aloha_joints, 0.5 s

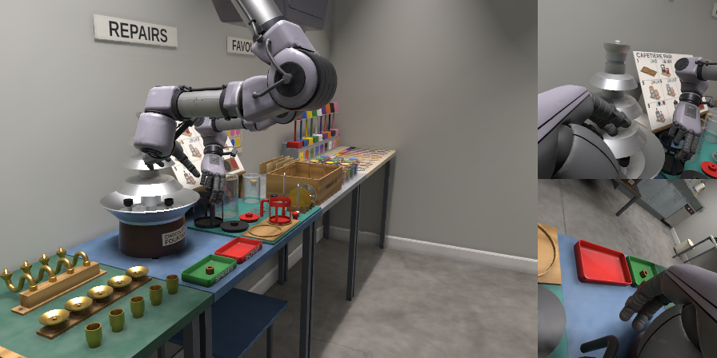R joints 1 7 81 42 -101 -140, 318 -227 126, 17 18 -97, -71 70 1, 54, tips 15 12 124, 24 81 125, 5 81 125, -11 40 66, -27 38 59. L joints -45 6 131 69 -55 -30, 200 82 302, -6 -73 -68, -92 31 -25, 96, tips 15 11 123, 26 -103 125, 5 -104 125, -16 -104 122, -40 -101 104. Torso joints 708. Base. Camera -452 935 513, 43 -88 -23, -90 -44 1
[-0.785, 0.097, 2.287, 1.196, -0.955, -0.519, 1.00, 0.015, 0.011, 0.123, 0.026, -0.103, 0.125, 0.005, -0.104, 0.125, -0.016, -0.104, 0.122, -0.040, -0.101, 0.104, 0.015, 0.119, 1.408, 0.725, -1.762, -2.446, 0.57, 0.015, 0.012, 0.124, 0.024, 0.081, 0.125, 0.005, 0.081, 0.125, -0.011, 0.040, 0.066, -0.027, 0.038, 0.059, 0.708, 0.000, 0.000, 0.000]

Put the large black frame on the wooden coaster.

[-0.785, 0.097, 2.286, 1.197, -0.955, -0.519, 1.00, 0.015, 0.011, 0.124, 0.026, -0.104, 0.125, 0.005, -0.104, 0.125, -0.016, -0.104, 0.122, -0.039, -0.102, 0.104, 0.049, 0.108, 1.281, 0.702, -1.690, -2.509, 0.57, 0.015, 0.012, 0.124, 0.024, 0.081, 0.125, 0.005, 0.081, 0.126, -0.011, 0.040, 0.066, -0.027, 0.038, 0.058, 0.708, 0.000, 0.000, 0.000]
